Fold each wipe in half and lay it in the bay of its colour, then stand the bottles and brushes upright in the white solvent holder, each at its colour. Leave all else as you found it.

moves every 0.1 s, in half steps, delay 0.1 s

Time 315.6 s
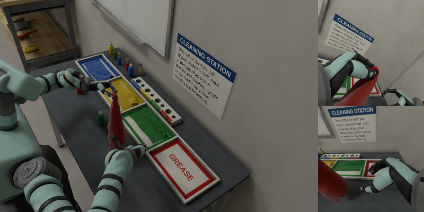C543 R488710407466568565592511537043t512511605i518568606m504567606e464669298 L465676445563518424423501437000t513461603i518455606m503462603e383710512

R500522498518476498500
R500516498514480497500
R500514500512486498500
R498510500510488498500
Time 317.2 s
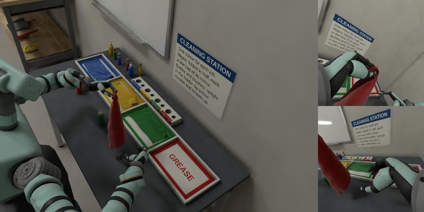C543 R489718407451557566580499560043t512511605i518568606m504567606e466670299 L465676445563518424423501437000t513461603i518455606m503462603e383710512

hold
hold
L496496501505500503500
L495496503510500508500
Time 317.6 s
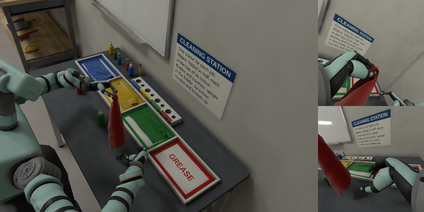C543 R488718407451557566580499560043t512511605i518568606m504567606e466670299 L465676445563518424423501437000t513461603i518455606m503462603e383710512

L495494503515500511500
L495494503519500515500
L495496503524500518500
L495496503527502521500
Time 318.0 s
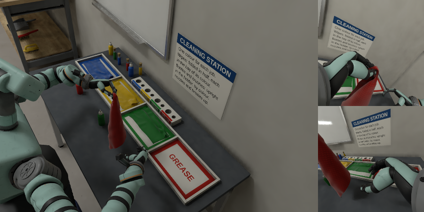C543 R488718407451557566580499560043t512511605i518568606m504567606e466670299 L464676446561531427423501437000t513461603i518455606m503462603e383702514

L493494504527502523500
L493494504527500521500
L493494505529500521500
L495494505529502523500
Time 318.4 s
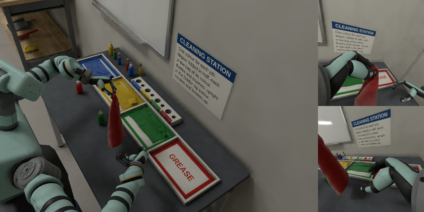C543 R489718407451557566580499560043t512511605i518568606m504567606e466670299 L464676447553554435422501437000t513461603i518455606m503462603e384687515

L495494503529502523500
L495494503529500521500
L495494503527500521500
L495496503527502523500
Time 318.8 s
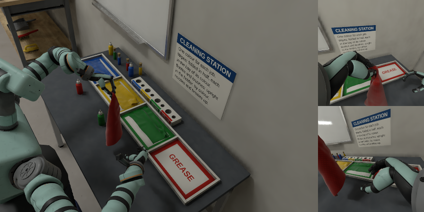C543 R489718407451557566580499560043t512511605i518568606m504567606e466670299 L463676448542575449421501438000t513461603i518455606m503462603e386674512

L495496503529502523500
L495496503529500521500
L495496503529500521500
L495496503529500521500
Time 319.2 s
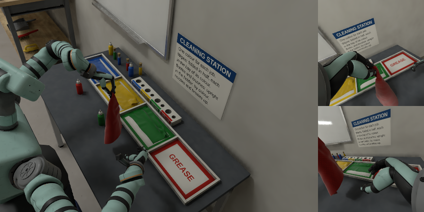C543 R489718407451557566580499560043t512511605i518568606m504567606e466670299 L462677449527590466421501439000t513461603i518455606m503462603e389662507

L496496503526502519500
L496498501524502518500
L494498501520500516500e517480474
L495498503517500513500
